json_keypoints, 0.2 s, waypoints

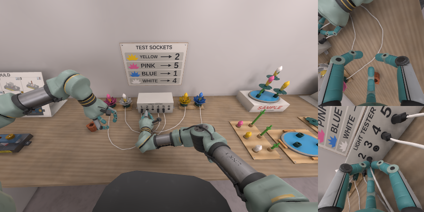R 614 133 901, 98 12 -14, -14 -2 -99, 4, tips 0 -11 145, 7 4 145, -9 5 145. L 433 293 1005, 7 -17 -98, -99 -12 -4, 38, tips 0 20 144, 27 -15 147, -26 -15 146. Base. Head 5 42. Camera 110 10 1438, 74 6 -67, 9 -100 0
{"right": {"points": [496.5, 118.8, 917.5, 616.1, 133.1, 912.5, 612.8, 132.7, 888.9], "thumb": [0.0, -11.2, 144.9], "index": [7.4, 4.4, 145.3], "middle": [-8.9, 4.7, 145.2]}, "left": {"points": [424.7, 313.6, 1123.2, 403.6, 289.9, 1003.9, 461.4, 297.1, 1006.5], "thumb": [0.0, 20.4, 143.7], "index": [26.6, -15.4, 146.5], "middle": [-26.4, -14.9, 146.2]}, "base": [0.0, 0.0, 0.000], "head": [0.086, 0.734]}

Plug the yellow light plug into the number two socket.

{"right": {"points": [493.0, 118.5, 920.6, 613.6, 132.9, 922.5, 608.3, 132.2, 884.9], "thumb": [0.0, -16.6, 146.7], "index": [14.1, 8.1, 146.4], "middle": [-15.4, 8.7, 146.8]}, "left": {"points": [416.8, 313.0, 1135.4, 382.1, 287.5, 1015.5, 467.0, 298.2, 1019.2], "thumb": [0.0, 40.5, 146.2], "index": [35.6, -20.7, 146.8], "middle": [-36.3, -20.2, 146.8]}}
